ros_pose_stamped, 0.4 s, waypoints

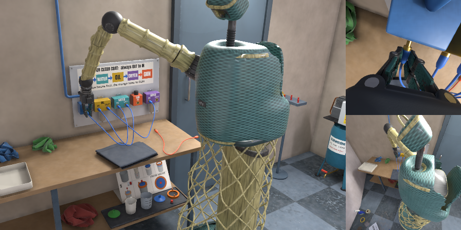R 545 -773 1001, -2 -13 -99, -100 1 2, 15. Base. Camera 1123 1186 1774, -50 -79 -36, -85 53 3
pose: {position: {x: 0.5449, y: -0.7726, z: 1.0007}, orientation: {x: 0.703, y: -0.708, z: 0.038, w: 0.055}}
gripper: {position: 0.0155}
base: {forward: 0.0000, left: 0.0000, turn_left: 0.000}

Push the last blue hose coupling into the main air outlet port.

pose: {position: {x: 0.5434, y: -0.7830, z: 1.0004}, orientation: {x: 0.698, y: -0.711, z: 0.055, w: 0.063}}
gripper: {position: 0.0000}
base: {forward: -0.0001, left: 0.0000, turn_left: -0.001}
